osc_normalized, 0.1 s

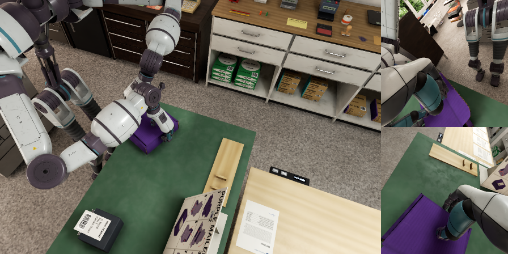R 547 -51 918, -37 12 -92, 87 -29 -39, 60, tips 22 18 153, 30 98 154, 5 98 155. L 418 5 979, 12 6 -99, 59 80 12, 0, tips 29 -54 100, 26 -60 154, 8 -54 93. Base. Camera 903 -651 1879, -19 56 -81, 94 35 3

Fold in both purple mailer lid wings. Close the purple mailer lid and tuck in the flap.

[0.000, 0.000, 0.000, 0.000, 0.000, 0.000, -0.01, 0.000, 0.000, 0.000, 0.000, 0.000, 0.000, 0.000, 0.000, 0.000, -0.019, 0.005, -0.052, -0.038, -0.014, -0.046, 1.00, 0.000, 0.000, 0.000, 0.000, 0.000, 0.000, 0.000, 0.000, 0.000, 0.000, 0.000, 0.000]
